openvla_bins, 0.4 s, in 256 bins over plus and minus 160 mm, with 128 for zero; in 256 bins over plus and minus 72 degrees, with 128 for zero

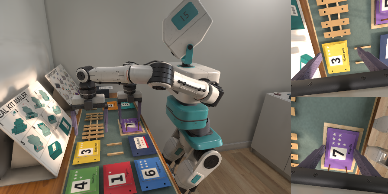R -91 129 969, -3 94 35, 97 -6 24, 94. L -244 151 764, -3 94 35, 97 -5 24, 117. Base. Camera 505, 3 -94 -35

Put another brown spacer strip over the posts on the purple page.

78 84 155 128 128 128 233 120 117 157 128 128 128 233 128 128 128
